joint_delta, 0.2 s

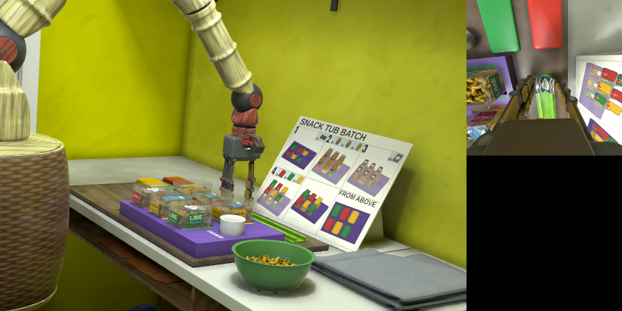R joints 0 39 31 72 0 38 -88, 692 6 822, 1 0 -100, 100 -4 1, 49. Torso joints 262. Base. Camera -464 -1613 1314, 56 81 -18, 83 -56 9

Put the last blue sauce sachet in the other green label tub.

R500497499502499503501493 B500500500
